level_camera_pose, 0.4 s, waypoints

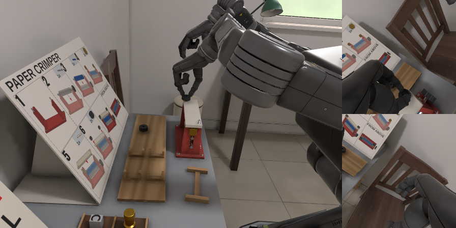R 104 234 947, 0 100 0, -100 0 1, 58, tips 15 10 124, 24 83 126, 6 83 125, -10 40 66, -21 39 60. L 64 291 736, 1 100 0, 93 -1 -38, 5, tips 22 -31 123, 17 -57 124, 7 -45 63, -10 -43 56, -22 -41 51. Base. Camera 423, 3 45 89, 100 -7 0
R526559487500600500400500501058t500500500i500500500m500500500r500500500l500500500 L516573434501600500593499462005t500500500i500500500m500500500r500500500l500500500 B500500500

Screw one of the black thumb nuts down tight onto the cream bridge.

R526559487500600500400500501059r500500499 L516574433501600499581499442000t495489497i502512495r501500500
